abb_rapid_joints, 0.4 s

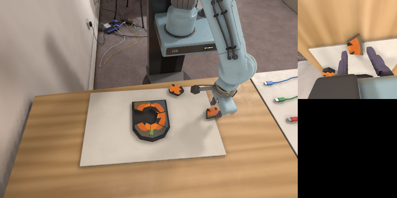R joints 24 47 38 112 -58 43 -58, 535 22 51, 0 0 -100, 100 2 0, 44. Torso joints 477. Base. Camera 810 -260 575, -53 6 -84, 13 99 -1
MoveAbsJ [24.4,46.7,37.7,112.4,-58.5,43.4,-58.4], vmax, fine, tool0;
g_MoveTo 43.9;
Set_torso [476.8];
Set_base [0.0,0.0,0.0];

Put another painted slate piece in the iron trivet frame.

MoveAbsJ [23.4,48.3,36.0,112.3,-59.6,41.3,-56.2], vmax, fine, tool0;
